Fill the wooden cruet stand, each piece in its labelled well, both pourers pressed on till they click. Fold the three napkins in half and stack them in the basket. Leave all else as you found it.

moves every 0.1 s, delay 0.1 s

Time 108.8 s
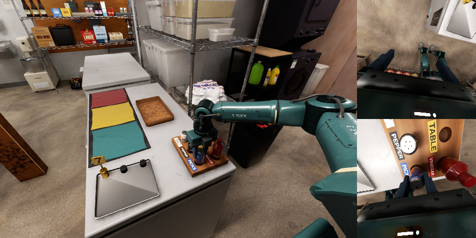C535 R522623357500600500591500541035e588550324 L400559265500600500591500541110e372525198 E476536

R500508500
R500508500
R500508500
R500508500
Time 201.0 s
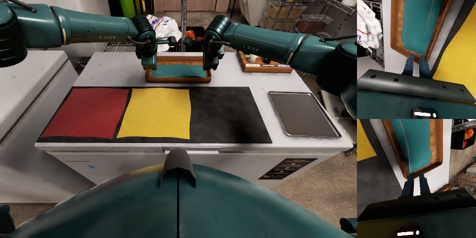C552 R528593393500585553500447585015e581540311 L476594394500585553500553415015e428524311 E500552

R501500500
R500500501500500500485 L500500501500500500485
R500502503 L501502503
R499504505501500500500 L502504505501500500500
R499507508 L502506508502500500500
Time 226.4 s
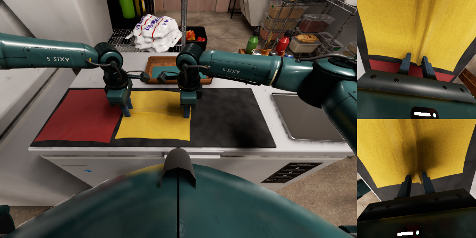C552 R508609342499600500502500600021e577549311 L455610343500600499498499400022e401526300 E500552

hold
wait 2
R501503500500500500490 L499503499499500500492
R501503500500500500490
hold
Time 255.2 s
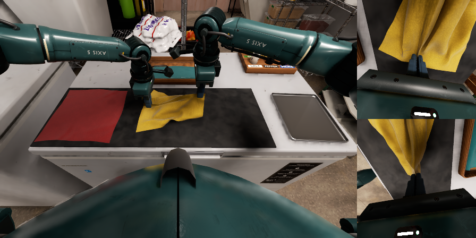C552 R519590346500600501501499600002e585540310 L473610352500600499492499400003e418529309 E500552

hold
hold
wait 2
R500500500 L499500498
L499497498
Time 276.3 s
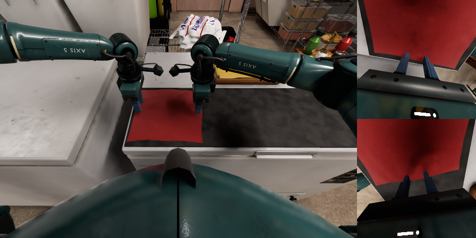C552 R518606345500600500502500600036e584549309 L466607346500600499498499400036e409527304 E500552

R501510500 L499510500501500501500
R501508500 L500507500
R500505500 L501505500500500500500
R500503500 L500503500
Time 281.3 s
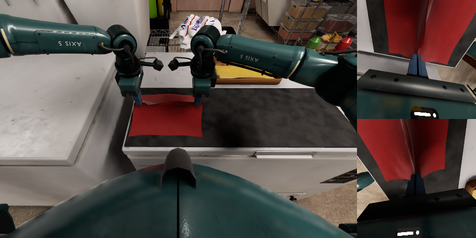C552 R517599345500600500502500600002e584546309 L466601346500600500498500400002e408523303 E500552

R500486502 L501486501
R500483502 L501483502
R500482502 L501481502
R500482502 L501482501499499500500
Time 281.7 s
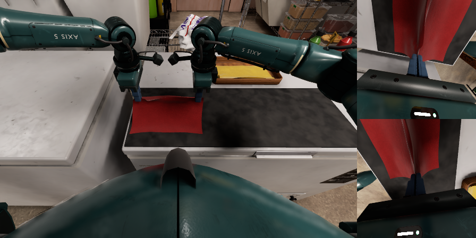C552 R517593345500600500502500600002e584542310 L466595346500600500498500400002e408521303 E500552

R500482503 L501482501
R500482502499499500500 L501482501e502489498
R500481502e499486501 L501481502
R500481502e498488501 L501481502
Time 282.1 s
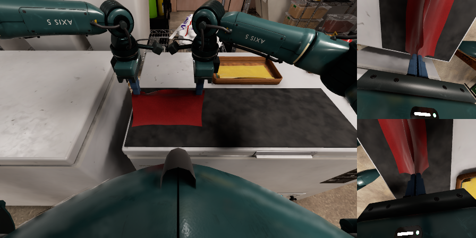C552 R517585346500600499501501600002e583538310 L467587347500600499499499400002e408516302 E500552

R500482503e499490501 L500482502
R500483502 L500482501
R500482502 L500482502
R500482502 L500482502
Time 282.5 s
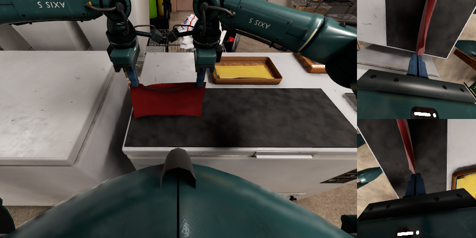C552 R517578347500600499501501600002e582534311 L467579347500600499499499400002e409513301 E500552

R500483502 L500484502
R500485502 L500486501
R500489501 L500489501
R500493501 L500492501
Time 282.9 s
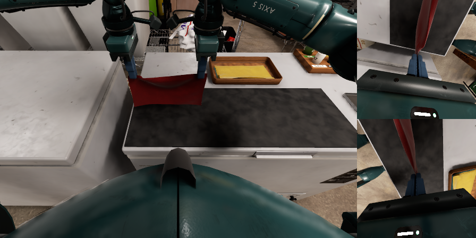C552 R517571348500600499501501600002e581531311 L467572348500600499499499400002e409511301 E500552

hold
R500499500
L500500500
hold
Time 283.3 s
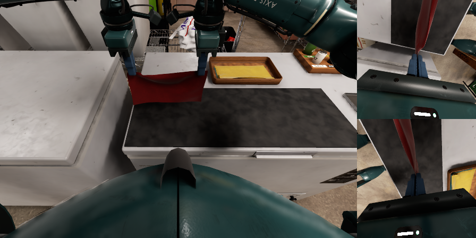C552 R517569348500600499501501600002e581530311 L467571349500600499499499400002e409510300 E500552

hold
hold
hold
hold
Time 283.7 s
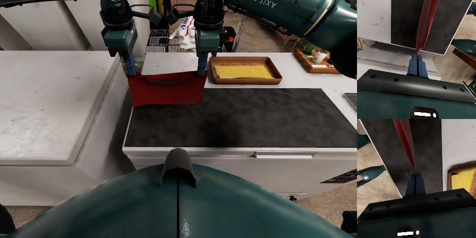C552 R517569348500600499501501600002e581530311 L467571348500600499499499400002e409510300 E500552

hold
B500496500
B500492500
B500487500
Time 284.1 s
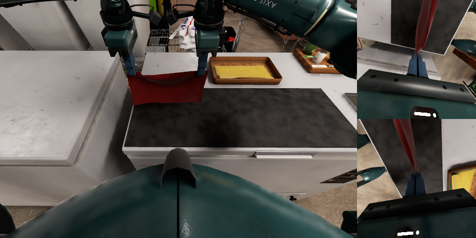C552 R518569348500600499501501600002e582530311 L467571349500600499499499400002e410510300 E500552

B500483500
B500479500
B500476500
B500473500
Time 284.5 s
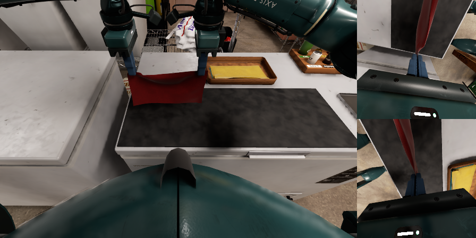C552 R517569348500600499501501600002e582530311 L467571349500600499499499400002e411510300 E500552

B500470500
B500467500
B500465500
B500464500
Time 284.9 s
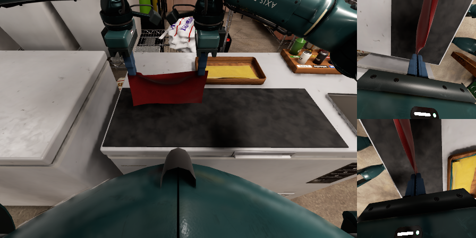C552 R517569348500600499501501600002e583530311 L467571349500600499499499400002e411510300 E500552

B500462499
B500461499
B500461500
B500460500
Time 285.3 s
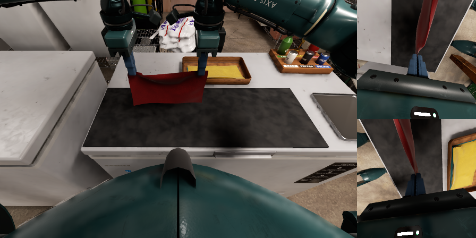C552 R517569348500600499501501600002e583530311 L467571348500600499499499400002e411510300 E500552

B500461500
B500462500
B500464500
B500465500
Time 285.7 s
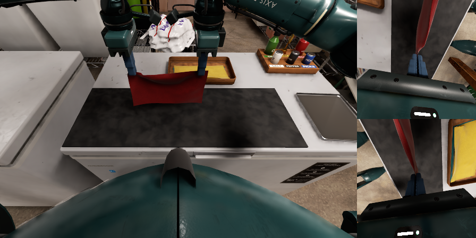C552 R517569348500600499501501600002e583530311 L467571349500600499499499400002e411510300 E500552

B500468500
B500470500
B500473500
B500477500
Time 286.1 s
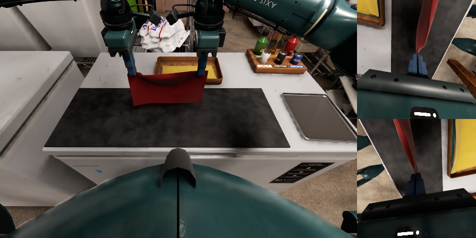C552 R517569348500600499501501600002e582530311 L467571349500600499499499400002e411510300 E500552

B500481500
B500484500
B500488500
B500492500
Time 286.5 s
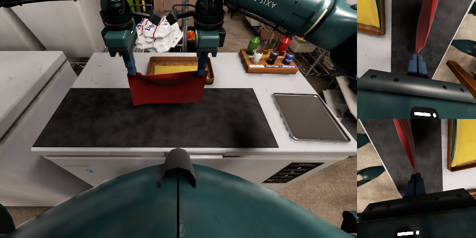C552 R517569348500600499501501600002e581530311 L467571349500600499499499400002e410510300 E500552

hold
hold
hold
hold
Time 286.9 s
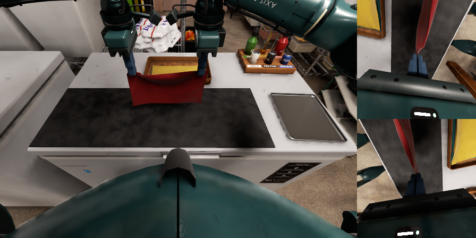C552 R517569348500600499501501600002e581530311 L467571349500600499499499400002e409510300 E500552

hold
R501499505502500500500 L501499505502500500500
R502497511504500500500 L502497511504500500500
R504495517507500500500 L503495517507500500500
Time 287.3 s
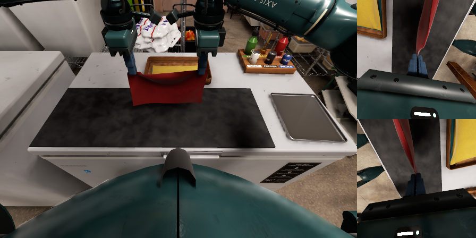C552 R518569350500600502501498600002e581530311 L467570351500600502499502400002e410510301 E500552

R504494521509500500500 L504494521509500500500
R505494523509500500500 L504493523509500500500
R504494524509499500500 L505494523509500500500
R504494524509499500500 L504495524509500500500
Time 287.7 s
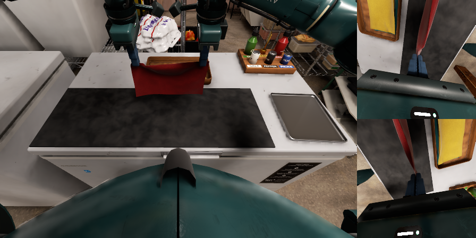C552 R520567360500599514501486599002e581528311 L469568360500599514499514401002e413510302 E500552

R504495523508500500500 L504496523509500499500
R504497523508500500500 L503496523509500499500
R503498522509500500500 L503497522509500500500
R503498522511500499500 L503498522510500500500
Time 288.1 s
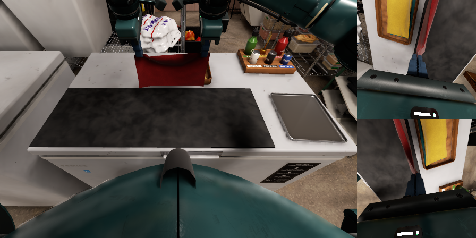C552 R521565369500597526500474597002e580527311 L470566370500596527499527404002e415510303 E500552

R504498523511500499500 L503499523511499500500
R504499524511500500500 L502500524511499500500
R503500525511500500500 L502500524510500500500
R503501524510500500500 L503500524510500500500
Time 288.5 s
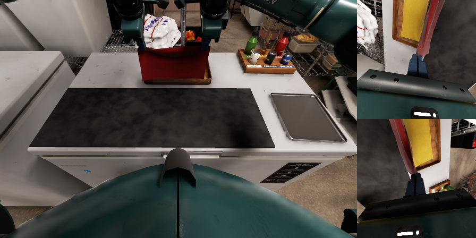C552 R522565379500591541501459591002e580528311 L471566379500591541500541409002e418511304 E500552

R503500524510500500500 L503499524511500500500
R503500524511500500500 L503500524511500500500
R503499523511500500500 L502500523510500500500
R503499523510499500500 L503500523510500500500
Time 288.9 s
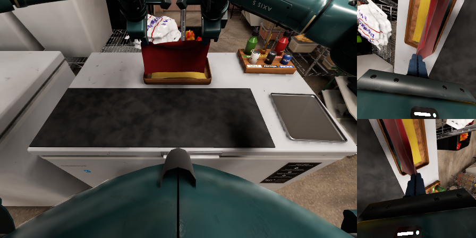C552 R523565389500584554501446584002e580529311 L473566390500584554499554416002e420513306 E500552

R503500524510499499500 L502499524511500500500
R502501523511500499500 L502500523511500500500e507502503
R502502522512500500500 L502501522511500500500
R503502521510500500500 L502502521509500500500
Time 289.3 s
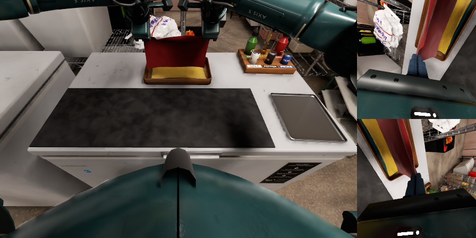C552 R524565399500575566500434575002e579532311 L474566399500575566499566425002e424514308 E500552

R503503522507500500500 L501504521507499500500
R501505522506500500500 L501505522506499500500
R501506522506500500500 L501506522506500500500
R502506521506500500500 L501506522507500500500
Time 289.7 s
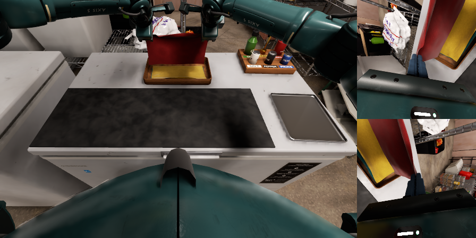C552 R525567409500568573500427568002e575534312 L474568408500569573500573431002e428519310 E500552

R502506521506500500500 L501506521507500500500
R501507519506500500500 L501506519506500500500
R501506516505500500500 L500505516505500500500
R500503512504500500500 L500504512504500500500
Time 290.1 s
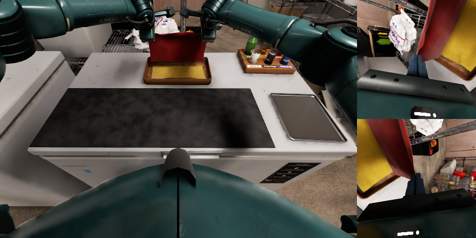C552 R525570417500563578500422563002e571537313 L475571417500562578500578438002e433524312 E500552

R500502508503500500500 L500502509503500500500
R500502504
R501501502501500500500
hold
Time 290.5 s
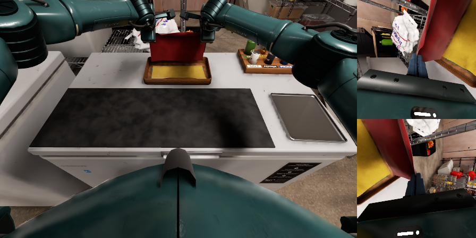C552 R525570419500560580500420560002e569538313 L475572419500560580500580440002e435525312 E500552

L499500500
hold
hold
hold
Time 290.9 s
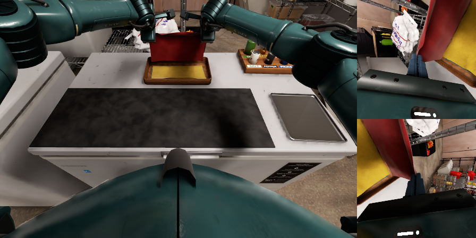C552 R525570419500560580500420560002e569538313 L475572419500560580500580440002e435526312 E500552

hold
hold
hold
hold
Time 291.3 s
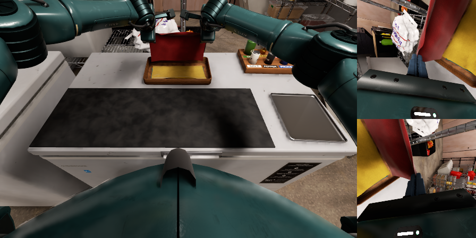C552 R525570419500560580500420560002e569538313 L475572419500560580500580440002e435526312 E500552

hold
R500501500 L499502501
R500503501 L499504502
R500506502 L500506502
R500508503 L501507503
R500508503 L500507503
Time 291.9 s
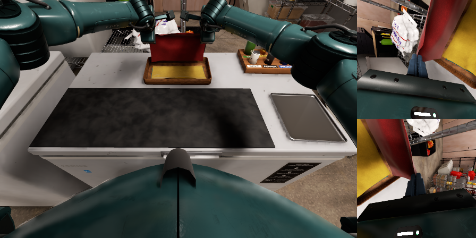C552 R525572420500560580500420560002e568539314 L474574420500560580500580440002e436527313 E500552

R500507503 L500507503
R500507502 L500507502
R500508502500500499500 L500508502
R500508501 L500508501
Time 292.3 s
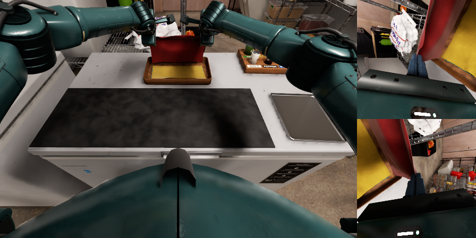C552 R525575421500560580500420560002e566541314 L475577421500560580500580440002e437530313 E500552

R500508500 L500508500
R500508499 L500508499
R500507498 L500508498
R500507498 L500507498
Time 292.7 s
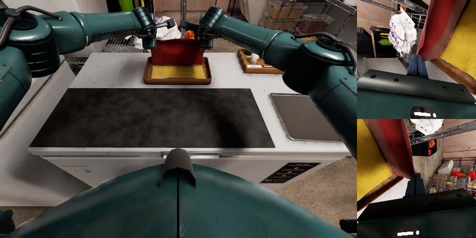C552 R525579421500560580500420560002e567542314 L475580421500560580500580440002e437531313 E500552

R500506498 L500505498
R500505498 L500504499
R500503499 L500503499
hold
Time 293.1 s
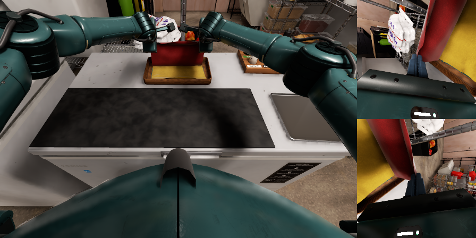C552 R525581420500560580500420560002e567543313 L475582420500560580500580440002e437532313 E500552

hold
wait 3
R500501499 L500501500
R500503499 L500503500
R501505499499500500500 L500505499
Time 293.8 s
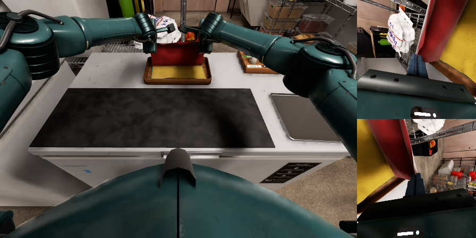C552 R525582420500560580500420560002e567544313 L475583420500560580500580440002e437532313 E500552

R501506499 L500507499499500500500
R500507498 L500507498
R500507498499500501500 L501507498
R500507498 L500506499499499500500
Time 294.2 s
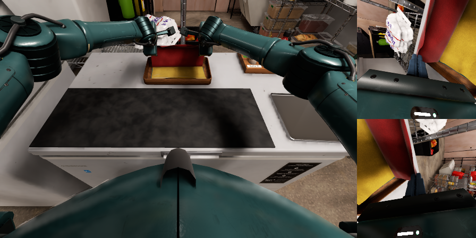C552 R525584419500561579500421561002e568545313 L475586419500561579500579439002e437533313 E500552

R500506499499500500500 L500506499
R500506499 L500505499499500500500
R500505499499500500500 L500505499
R500504499 L500504499
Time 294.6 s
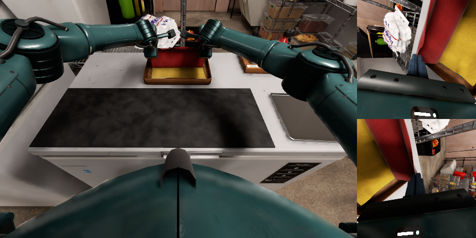C552 R526587418500562578500422562002e568546313 L475588418500562578500578438002e437534313 E500552

R500503499 L500503499
Le503498500
L500501500
hold
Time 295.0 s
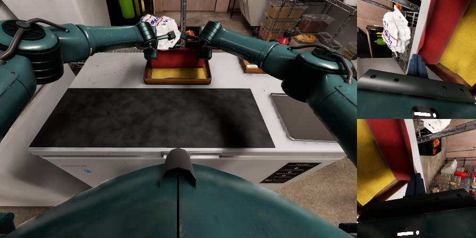C552 R525588418500563578500422563002e568546313 L475589418500562578500578438002e437534313 E500552

hold
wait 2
R500502498499500500500 L500502498499500500500
R500504495498500500500 L500504495498500500500
R500506492497500500500 L500506492497500500500
